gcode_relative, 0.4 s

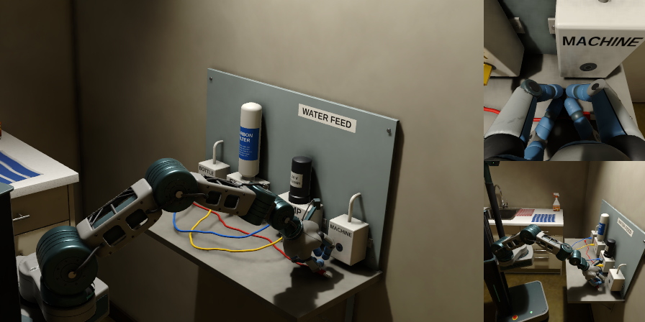R 536 -493 880, 66 -23 -72, -71 -51 -49, 10, tips 0 -16 157, 17 0 157, 0 13 156, -17 0 158. Base. Camera -915 -981 1698, 84 42 -34, 46 -89 4

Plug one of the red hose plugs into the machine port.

G91 G1 X-3.2 Y2.6 Z43.2 A-0.1 B0.0 C-7.1 S44.0
M100 (thumb) 0.0 -12.8 -0.1
M100 (index) 11.5 0.0 -0.7
M100 (middle) 0.0 6.8 -2.6
M100 (ring) -11.7 0.0 -0.2
